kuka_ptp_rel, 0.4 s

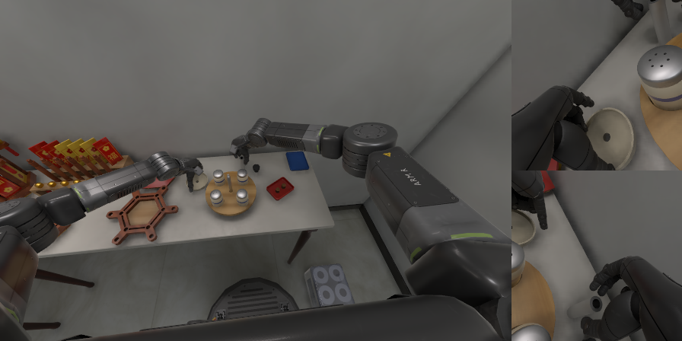R joints 79 13 -103 60 73 -36 23, 611 0 81, 0 0 -100, 82 57 0, 38, tips 15 20 125, 23 73 125, 6 73 125, -10 40 67, -21 39 59. L joints 62 41 -86 83 44 -42 43, 561 196 33, 0 0 -100, -96 26 0, 72, tips 15 12 123, 16 -105 124, 6 -44 75, -10 -40 66, -22 -39 60. Torso joints 347. Base. Head -6 50. Camera 75 -6 654, 63 -6 -78, -10 -99 0

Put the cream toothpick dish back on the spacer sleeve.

R: GRIP(27.7)
R: SET_thumb({thumb_x 0.1, thumb_y 5.1, thumb_z 0.0})
R: SET_index({index_x 0.0, index_y -5.1, index_z 0.0})
R: SET_middle({middle_x -0.1, middle_y -5.3, middle_z -0.1})
